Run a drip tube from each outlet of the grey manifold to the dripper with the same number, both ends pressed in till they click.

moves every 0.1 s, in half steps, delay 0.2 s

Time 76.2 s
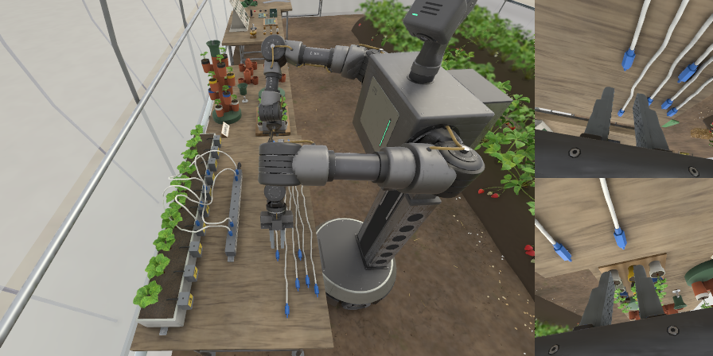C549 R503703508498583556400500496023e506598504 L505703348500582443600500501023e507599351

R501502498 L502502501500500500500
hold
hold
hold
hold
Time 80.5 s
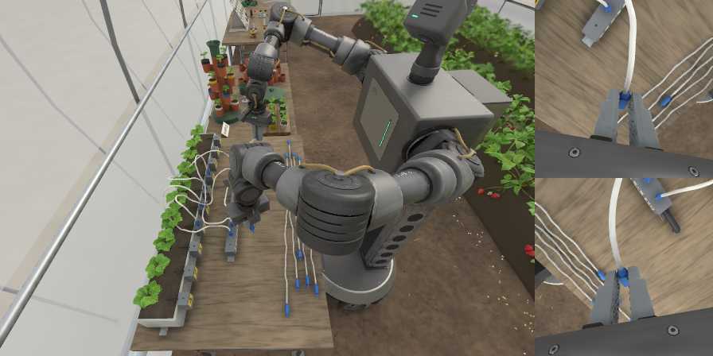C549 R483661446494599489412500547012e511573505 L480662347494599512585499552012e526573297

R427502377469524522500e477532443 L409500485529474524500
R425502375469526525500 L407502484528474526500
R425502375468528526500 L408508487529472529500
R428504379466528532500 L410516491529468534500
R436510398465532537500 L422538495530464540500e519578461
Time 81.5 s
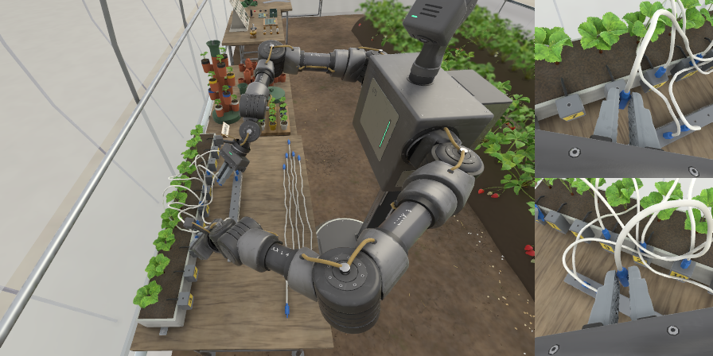C549 R452664393436564457444500583012e502597483 L441674341432564536547500588012e534608280

L502524507
hold
hold
hold
hold
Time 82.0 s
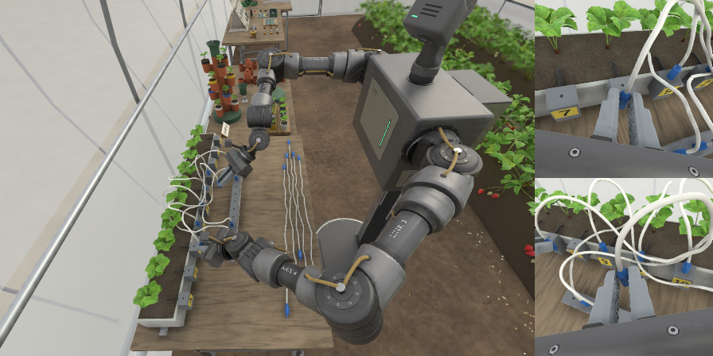C549 R452665393430558458449500586012e502600483 L441682342426557534541500591012e535614280

hold
hold
L500500503
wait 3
R516502495 L482500507499500502500
R534504488499500502500 L465500514
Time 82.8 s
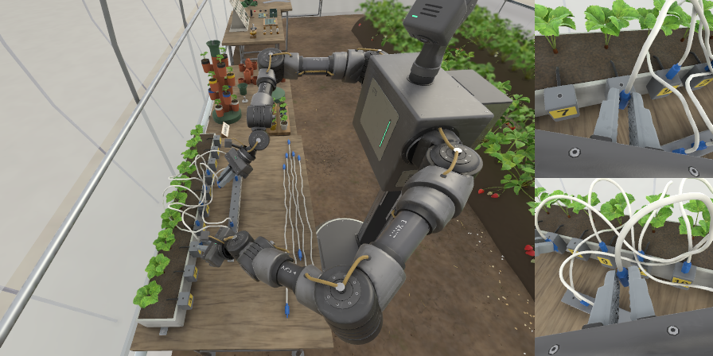C549 R452665393430558458449500586012e502600483 L441682342426558534541500591012e535614280

R555512473 L456502520
R568520458e498510449 L460504517
R567530440e501522428 L473506513
R551538428e505534419 L488508503
R531546421e509540417 L497512500
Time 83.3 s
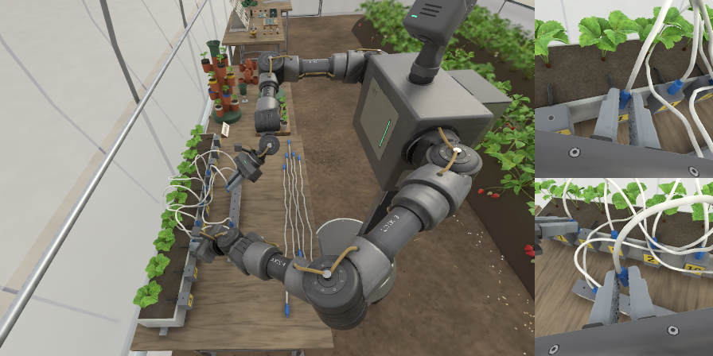C549 R464668387429557458449500586012e502603473 L433683346425557534541500591012e529616287

R517552420 L498514499
R509560424 L500520500498498499500
R504568434 L500526500498500496500
R502574447 L501532498498500496500
R499576462 L501540498498500493500
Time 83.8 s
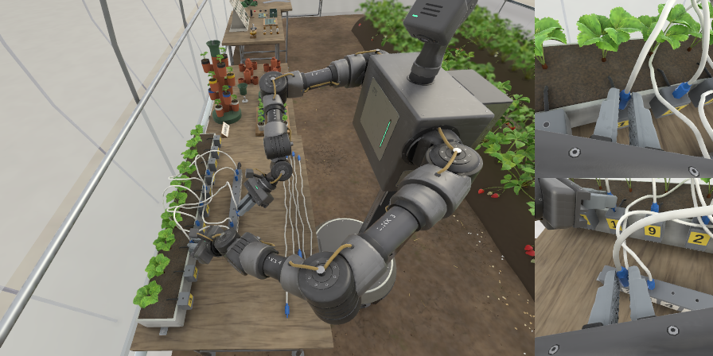C549 R470682367429557458449500586012e506614453 L432687346425558533541500591012e528618289

R497564478498500499500 L500546497496500492500
R493546490 L500552497496500489500
R491524498
hold
hold
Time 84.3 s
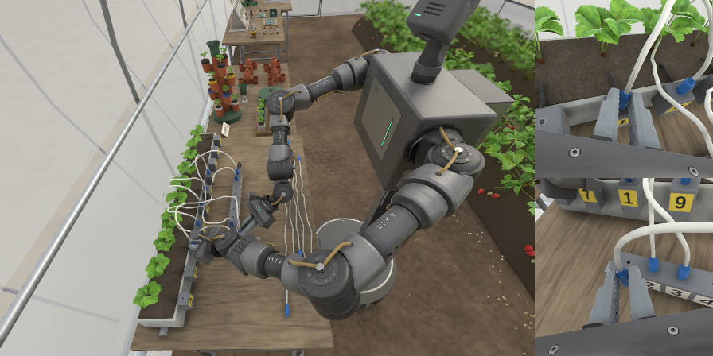C549 R471696360429557458449500586012e509622446 L432689346425557533541500591012e528620290

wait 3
R491506498
R487508498
R487508498
R488508499
hold
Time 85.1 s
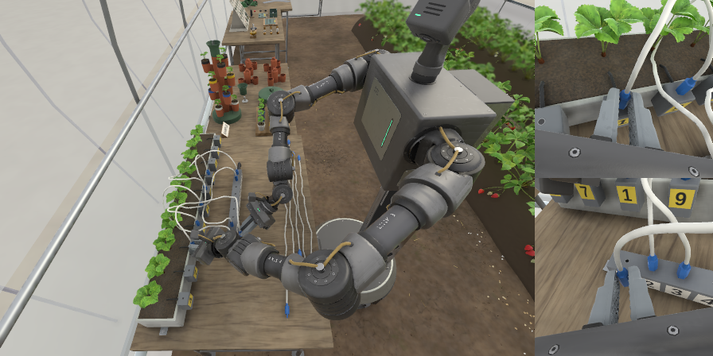C549 R470697360429557458449500586012e509623446 L432689346425557533541500591012e528620290

hold
hold
L500526497498500493500e492496507
L501512498498500496500
L500502500498500499500
L500496500500500500500
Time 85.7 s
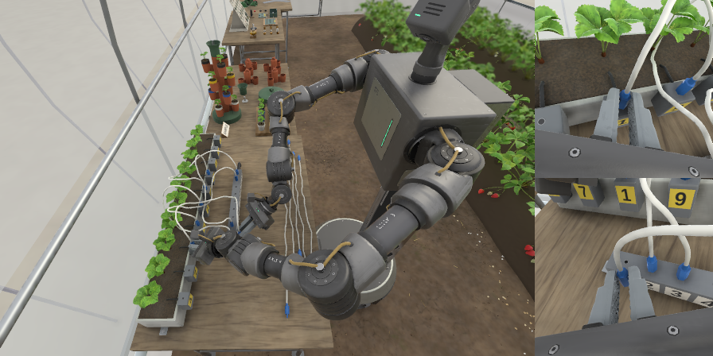C549 R470697360429557458449500586012e509623446 L432689346425557533541500591012e528619289

L500494500
hold
hold
L502498501
hold
hold
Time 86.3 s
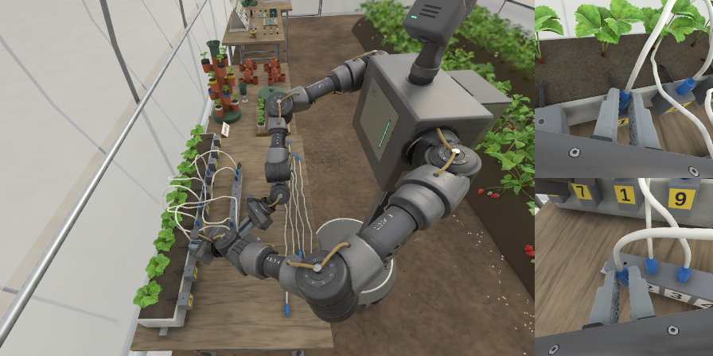C549 R469698360429557458449500586012e509623446 L432689346425558533541500591012e528618289

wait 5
R498498499 L502498501500500500511
R486500489
R470500480500498500500e507510488
R462502477e510520487 L501502498
R463504480e510516487
R475506487500500500500e509512484
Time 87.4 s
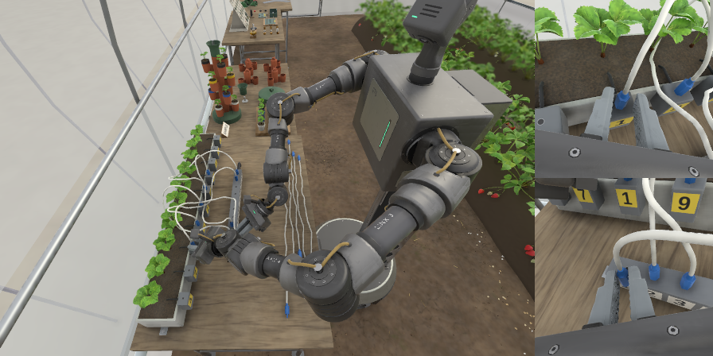C549 R465698357430557458449500586012e511625444 L432688346425558533541500591023e528618289

R488508493
R497510498
R500514500
R502522501501500498500
R500528503502500497500e508524499
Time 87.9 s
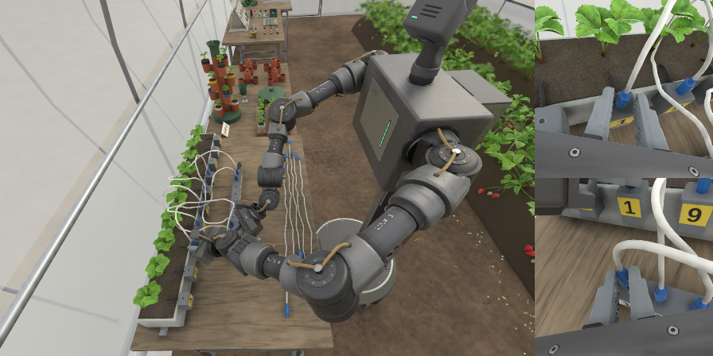C549 R460700354430557458448500586012e512627441 L432689346425558533541500591023e528618289

R500528503504500495500e509528502
R500532503e510528500
R500536503505500494500
R500540503506500489500
R500540503
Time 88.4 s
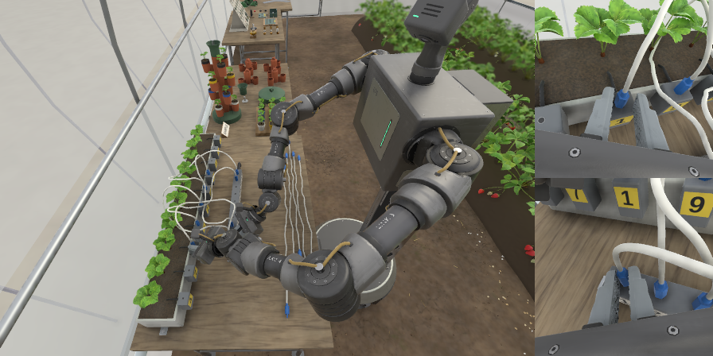C549 R460703355429557458449500586012e514632441 L432688346425557533541501591023e528618289

R500532503506498492500
hold
hold
hold
hold
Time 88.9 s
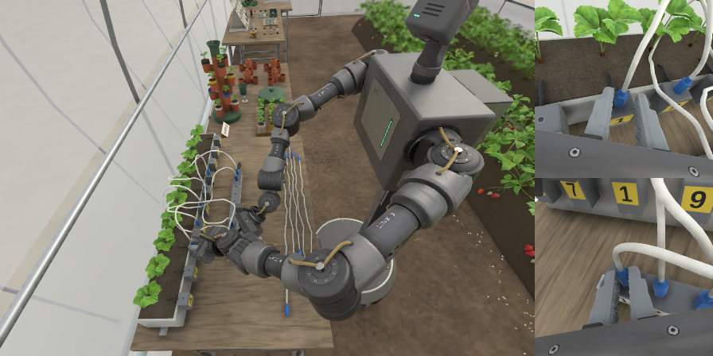C549 R460704355430558458449500586012e514632441 L432688346425557533541501591023e528618289

L492506497
L491508496
L491508496
L492506497
hold
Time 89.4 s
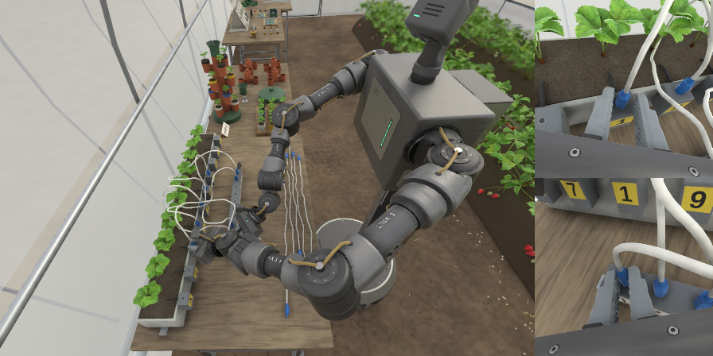C549 R460704355430558458449500586012e514632441 L432689346425557533541501591023e528619290

hold
R502520501504498495500
R502508501501498498500
R503500500500500500500
R503496500499500502500
hold
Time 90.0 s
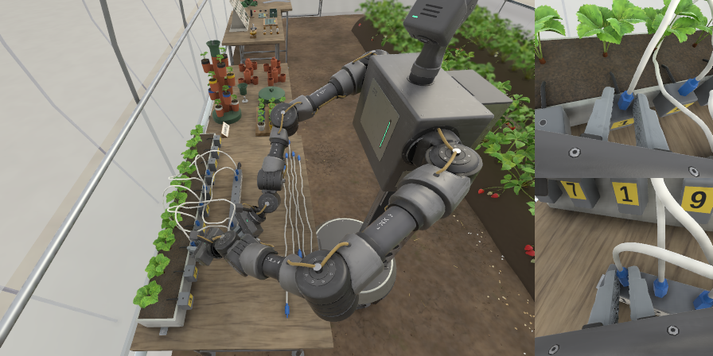C549 R460704355430558458449500586012e514632442 L431689346425558533541500591023e528619290

R503494500
hold
hold
R502498501500500500500
hold
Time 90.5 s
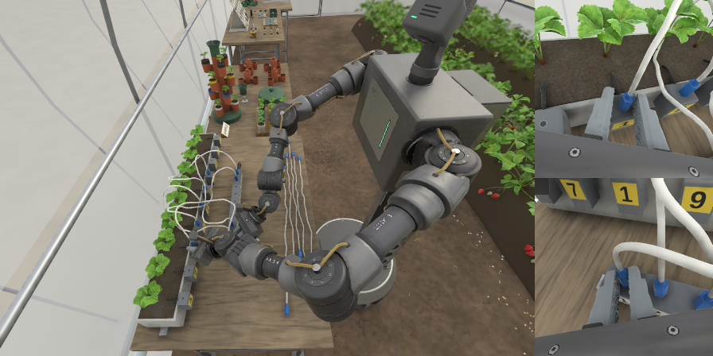C549 R460704355430558458449500586012e514632442 L431689346425558533541500591023e528619290

hold
hold
R500500500
hold
hold
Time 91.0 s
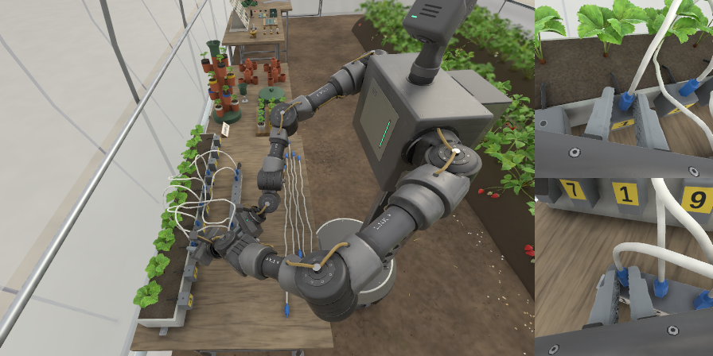C549 R460704355430558458449500586012e514632442 L431689346425558533541500591023e528619290

hold
R500500500500500500511
hold
hold
hold
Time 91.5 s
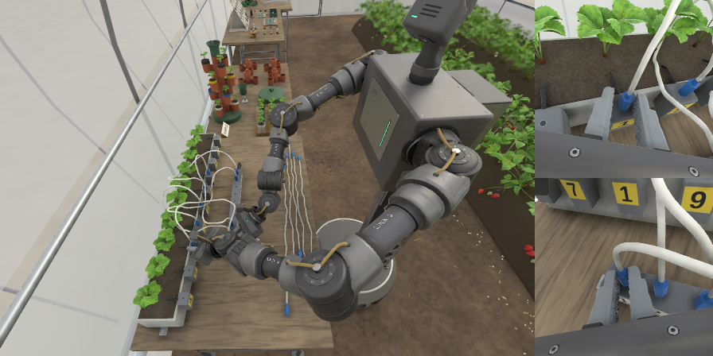C549 R460704354430558458449500586023e514632441 L431689346425558533541500591023e528619290

R505498504 L503498500
R519484511499500502500 L518486493
R537466525500498500500 L539470481498502499500
R560448547506492492500 L570454469494510491500
R573438569513486482500 L591450461488520479500
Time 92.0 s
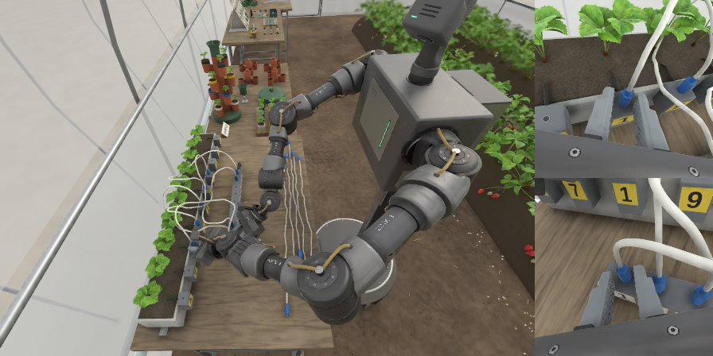C549 R464701357430558458448500586023e511630446 L435687344426558533541500591023e530616286

R573438589520478473500 L600458455482528467500
R568448603526472465500e469434589 L600472452474534458500
R562468618533468462500e475428584 L594486447469538455500
R558486627539466461500e484428573 L586494441466538458500
R555500630543464459500 L582502439465538459500
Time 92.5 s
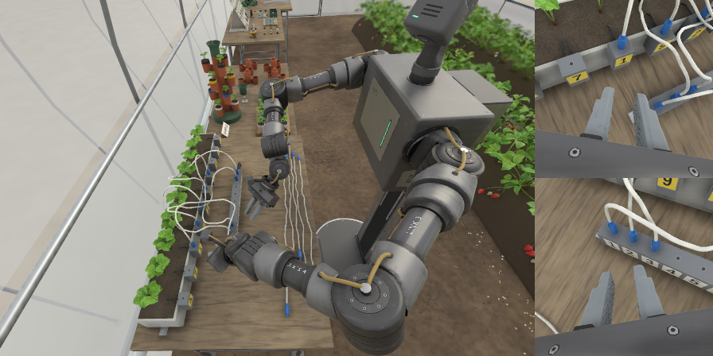C549 R482688379455579459432499573023e503616468 L459677332453581536562502578023e539598275

R552504628546464462500 L580506439461538461500e477440531
R553506624548466466500 L578510445459536465500e470452537
R551506622550464470500e502442504 L578516448455536470500e468474536
R552508625551464471500e502424484 L582522453454538471500e468486536
R552508625553464475500e506412465 L583526455452538474500e467488538
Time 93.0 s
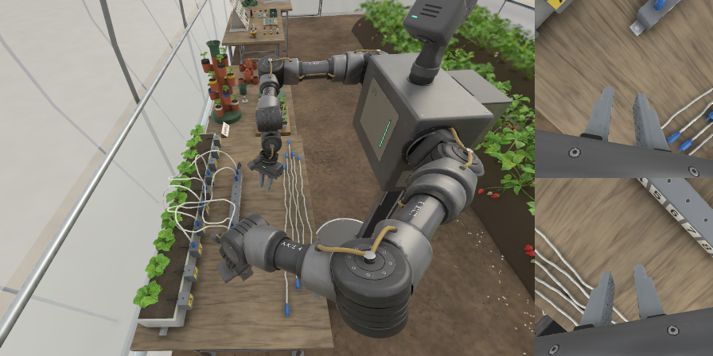C549 R495688412491599486413499548023e502601479 L479679318490599513584501554023e536586281

R552506628555466479500e508430456 L584530457449538478500e466486542
R554508632556464482500e509450447 L585534459450538480500
R555512638556464484500e509470444 L587542460447538484500
R551520630553468489500e504500444 L582552463448536489500e452524559
R542546605546472494500 L568570468452534492500e439550579
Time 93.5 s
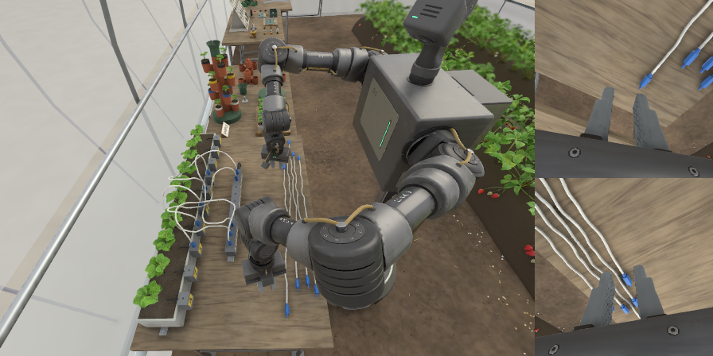C549 R509691444506594532402500518023e504586468 L501688306505595470598501522023e527585290

R530566577540476497500 L547578477459530495500e441574583
R518566543524486498500 L527570487472520497500
R505548516510494500500 L510548497
R502524501 L503522500497500500500
L503506500
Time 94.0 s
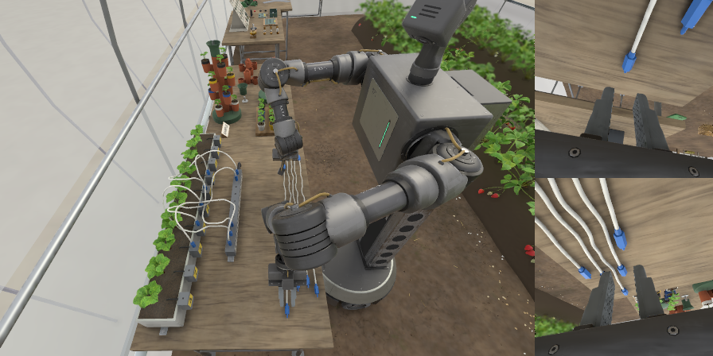C549 R515704462501582557400500502023e504599458 L511704301500582443600501500023e516599306

R502500501500500500500
hold
R500500500
hold
R503498500 L502498501
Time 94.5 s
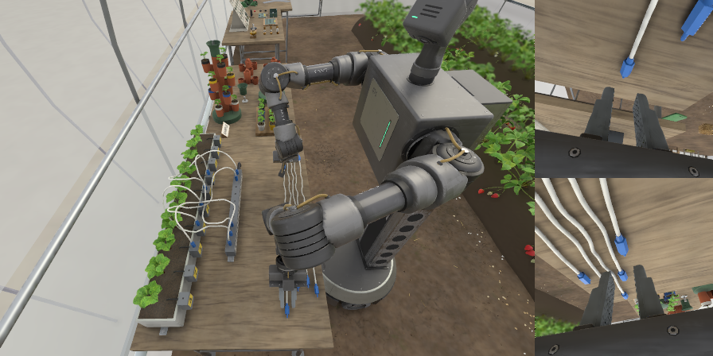C549 R516705462501582557400500501023e504601457 L512705301500582443600501501023e516600306

R506496499 L503496502
R506496499 L503496502
L503498502
R502498501
hold
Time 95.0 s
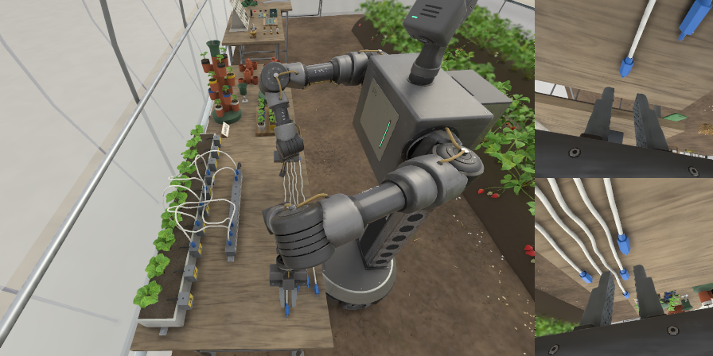C549 R517704461500582557400500501023e504600457 L512705302500582443600501501023e516599306

hold
R493518500500502500500 L497518500498504499500
R487538500 L496536499498506499500
R489548502501502498500 L496546499498506499500
R492544501 L496544499
R497530500 L497536500
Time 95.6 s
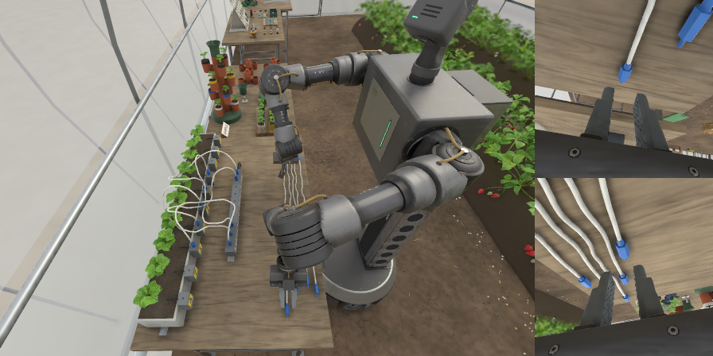C549 R515709461501582557400500502023e504606457 L512709302499582442600500498023e515605308

R497512500 L500524500
R494502501 L502512501
R487500500
hold
R496504499
